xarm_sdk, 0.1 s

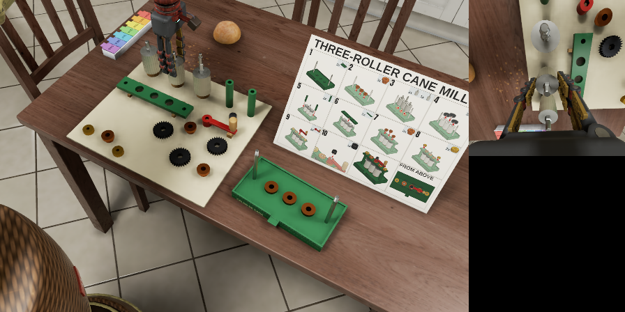R 606 498 90, -1 0 -100, -82 -58 0, 49. Camera 356 -373 898, 26 51 -82, 90 -44 1
arm.set_servo_cartesian([605.7, 497.8, 89.8, 179.7, 0.2, -54.6])
arm.set_gripper_position(312)

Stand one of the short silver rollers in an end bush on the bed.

arm.set_servo_cartesian([606.1, 498.6, 102.1, 179.8, 0.2, -54.6])
arm.set_gripper_position(267)
